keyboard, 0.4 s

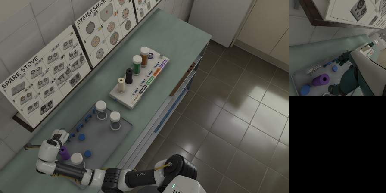R -327 1288 475, 0 100 0, 3 0 100, 67, tips 14 6 124, 24 88 126, 6 87 125, -10 40 66, -22 39 59. Base. Camera 1485, 6 86 51, 100 -8 0

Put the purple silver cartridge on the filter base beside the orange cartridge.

> a1 f33 s8 x11 thumb 1 6 0 index 0 -5 0 middle 0 -5 0
